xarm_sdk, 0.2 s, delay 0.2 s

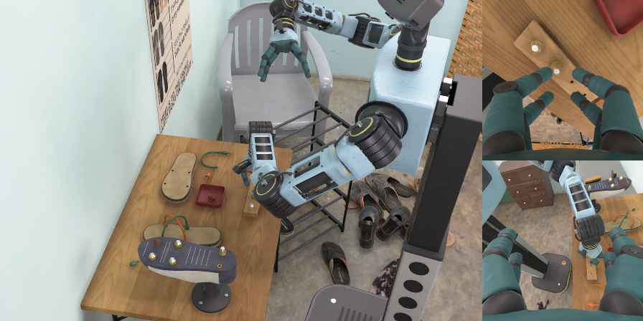R 389 -103 418, -30 80 -51, 95 24 -19, 112, tips 19 -66 131, 19 66 131, -19 66 131, -19 -66 131. L 427 18 67, 6 -4 -100, 86 -50 7, 23, tips 18 19 131, 19 -20 131, -19 -20 131, -19 19 131. Base. Camera -13 1266 1341, 27 -70 -66, -93 -37 0
right.set_servo_cartesian([389.3, -102.7, 417.7, -159.2, -56.9, 86.3])
right.set_gripper_position(850)
right.move_thumb(18.6, -65.9, 131.2)
right.move_index(18.6, 65.7, 131.2)
right.move_middle(-18.6, 65.7, 131.2)
right.move_ring(-18.6, -65.7, 131.2)
left.set_servo_cartesian([426.8, 17.5, 67.2, 175.9, 0.3, 59.8])
left.set_gripper_position(175)
left.move_thumb(18.2, 19.3, 130.8)
left.move_index(18.6, -19.9, 131.3)
left.move_middle(-18.6, -19.7, 130.9)
left.move_ring(-18.6, 19.3, 131.2)
base.move(0.0, 0.0, 0.0)

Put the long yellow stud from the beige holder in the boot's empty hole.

right.set_servo_cartesian([389.3, -102.7, 417.7, -159.1, -56.9, 86.2])
left.set_servo_cartesian([418.0, 15.7, 66.6, 179.9, -0.2, 54.3])
left.set_gripper_position(174)
left.move_thumb(18.2, 19.7, 130.2)
left.move_index(18.6, -19.5, 130.5)
left.move_middle(-18.6, -19.2, 131.0)
left.move_ring(-18.6, 19.0, 131.2)
base.move(0.0, -0.1, 0.0)
